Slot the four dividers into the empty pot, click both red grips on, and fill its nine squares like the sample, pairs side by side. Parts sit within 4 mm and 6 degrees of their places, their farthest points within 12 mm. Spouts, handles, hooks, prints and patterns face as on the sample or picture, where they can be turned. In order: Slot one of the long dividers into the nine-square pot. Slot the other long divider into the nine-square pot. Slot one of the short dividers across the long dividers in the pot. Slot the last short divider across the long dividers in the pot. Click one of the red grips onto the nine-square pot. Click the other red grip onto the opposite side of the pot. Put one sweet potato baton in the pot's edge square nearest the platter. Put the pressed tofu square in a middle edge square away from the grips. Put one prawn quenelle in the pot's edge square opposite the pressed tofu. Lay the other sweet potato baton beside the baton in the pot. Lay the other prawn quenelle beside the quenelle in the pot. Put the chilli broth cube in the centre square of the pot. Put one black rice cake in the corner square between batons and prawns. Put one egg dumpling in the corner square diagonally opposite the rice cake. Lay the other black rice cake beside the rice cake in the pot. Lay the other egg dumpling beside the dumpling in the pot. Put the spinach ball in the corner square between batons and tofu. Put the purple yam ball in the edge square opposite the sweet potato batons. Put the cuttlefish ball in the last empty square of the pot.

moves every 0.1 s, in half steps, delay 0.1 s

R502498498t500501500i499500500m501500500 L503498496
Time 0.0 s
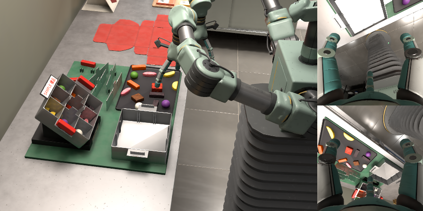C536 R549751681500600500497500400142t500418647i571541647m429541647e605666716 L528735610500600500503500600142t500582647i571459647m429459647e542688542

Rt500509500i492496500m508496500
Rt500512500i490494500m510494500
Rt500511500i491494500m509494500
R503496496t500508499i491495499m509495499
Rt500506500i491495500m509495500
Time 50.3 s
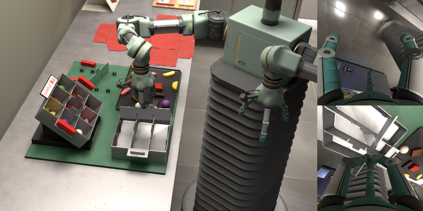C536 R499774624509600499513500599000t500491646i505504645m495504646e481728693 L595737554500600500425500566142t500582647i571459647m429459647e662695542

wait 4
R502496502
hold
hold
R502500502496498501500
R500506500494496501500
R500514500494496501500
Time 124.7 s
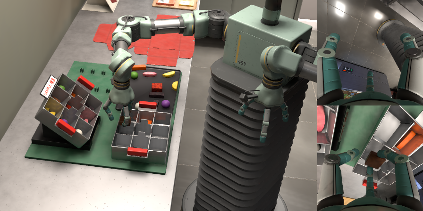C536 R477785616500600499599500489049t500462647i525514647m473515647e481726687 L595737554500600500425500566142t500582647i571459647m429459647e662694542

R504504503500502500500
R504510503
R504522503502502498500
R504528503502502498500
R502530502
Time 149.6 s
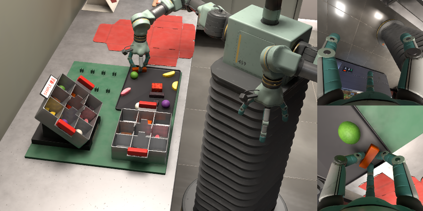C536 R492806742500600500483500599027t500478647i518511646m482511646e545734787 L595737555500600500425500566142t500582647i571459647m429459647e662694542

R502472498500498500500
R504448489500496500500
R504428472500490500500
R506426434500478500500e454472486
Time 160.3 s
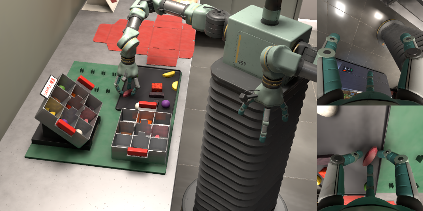C536 R481806692500600500421500561039t500472647i524514647m476514647e500726756 L595737555500600500425500566142t500582647i571459647m429459647e662694542

hold
hold
hold
hold
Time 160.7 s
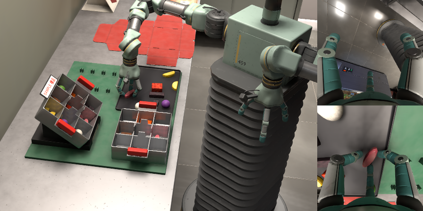C536 R482807691500600500421500561039t500472647i524514647m476514647e500726756 L595737554500600500425500566142t500582647i571459647m429459647e662694542

Rt500502501
hold
Rt500503501
Rt500503501
hold
Rt500503501
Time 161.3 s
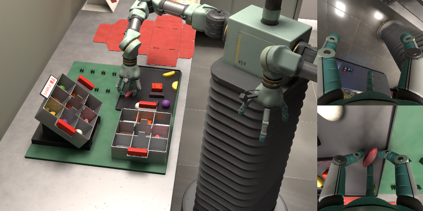C536 R482807691500600500421500561037t500475648i524514647m476514647e500726756 L595737554500600500425500566142t500582647i571459647m429459647e662694542

Rt500504500
Rt500504500
Rt500505499
Rt500505499
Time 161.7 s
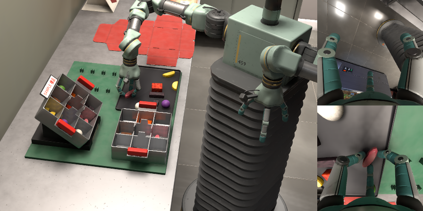C536 R482807691500600500421500561034t500480649i524514647m476514647e500726756 L595737554500600500425500566142t500582647i571459647m429459647e662694542

Rt500506498
Rt500507498
Rt500507497
Rt500507497m499499500
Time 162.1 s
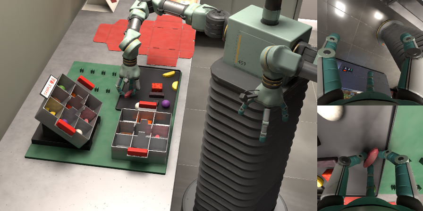C536 R482807691500600500421500561033t500483648i524515647m476515647e500726756 L595737554500600500425500566142t500582647i571459647m429459647e662694542

R502494500t500504498
R502484500t500503499
R502466498m500498500
R505438495
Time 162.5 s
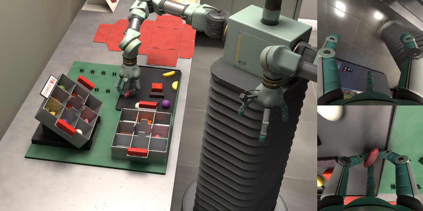C536 R482806691500600500421500561033t500484648i524516647m476516647e500726756 L595737554500600500425500566142t500582647i571459647m429459647e662694542

R512412482500496502500t500503499
R527404448498490502500
R545410409498482502500
R558424377496474501500e435474403 Le498500500
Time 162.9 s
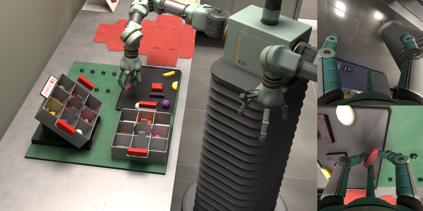C536 R485792684499600499418500558033t500484648i524516647m476516647e498724754 L595737555500600500425500566142t500582647i571459647m429459647e662694542

R566440361496470501500
R569450353496470501500
R572456352496470501500
R574458350494470501500
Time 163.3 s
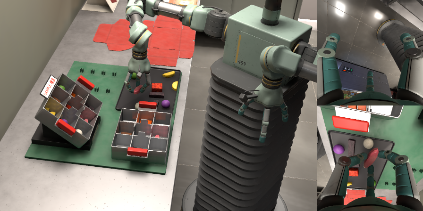C536 R494785665499600497411501546033t500484648i524515647m476516647e490721740 L594737554500600500425500566142t500582647i571459647m429459647e662694542

R574460350494468501500
R572460350493468503500
R572462350493468503500
R573472348493470503500
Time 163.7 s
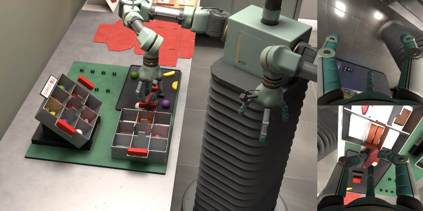C536 R506778638499600493404501528033t500484648i524515647m476516647e481715707 L595737554500600500425500566142t500582647i571459647m429459647e662694542

R572486352493470503500
R564516370496474501500
R553542395496478501500
R535552432496486501500
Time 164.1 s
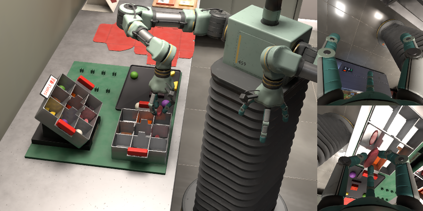C536 R516779617499600491401500513033t500484648i524515647m476516647e482714683 L595737554500600500425500566142t500582647i571459647m429459647e662694542

R520548463
R509532488498496502500
R502518498
hold
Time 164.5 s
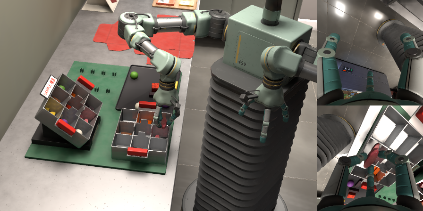C536 R518785612499599490400500510033t500484648i524515647m476516647e483718677 L595737554500600500425500566142t500582647i571459647m429459647e662694542

hold
hold
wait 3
R499498504
hold
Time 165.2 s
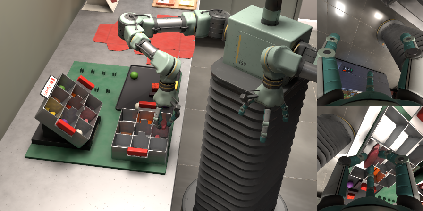C536 R518786612498599490400499510033t500484648i524515647m476516647e483719678 L595737554500600500425500566142t500582647i571459647m429459647e662694542

hold
R501498504
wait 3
R502508500
R502520498500500498500
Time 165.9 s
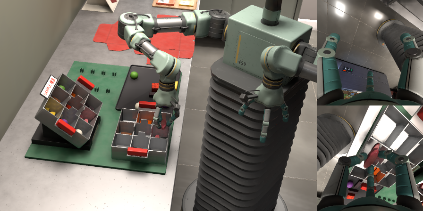C536 R518786612498599490400499510033t500484648i524515647m476516647e483719678 L595737554500600500425500566142t500582647i571459647m429459647e662694542

R502532498
R502534498
R502524500
hold
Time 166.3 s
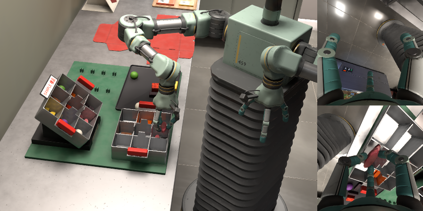C536 R518790611499600490400500510033t500484648i524515647m476516647e483722677 L595737554500600500425500566142t500582647i571459647m429459647e662694542

hold
hold
hold
Rt500502500i500499500m500499500
Rt500499500i499500500m501500500
